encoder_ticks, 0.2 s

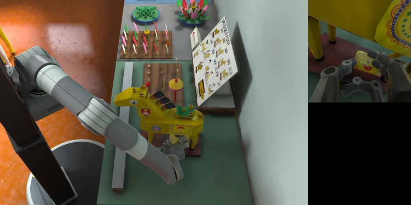R joints 80 81 23 73 6 72 -88, 463 -379 37, 53 63 -57, 84 -47 26, 44, tips 0 -21 177, 30 30 178, 0 47 179, -30 -25 119. Torso joints 824. Base. Camera -23 -949 1266, 35 52 -78, 82 -57 -1
2958,2975,2310,2877,2119,2865,1042,44,0,-21,177,30,30,178,0,47,179,-30,-25,119,824,0,0,2048

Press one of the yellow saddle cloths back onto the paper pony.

2956,2980,2311,2870,2120,2864,1042,44,0,-21,176,30,31,178,0,46,179,-30,-25,119,824,0,0,2048
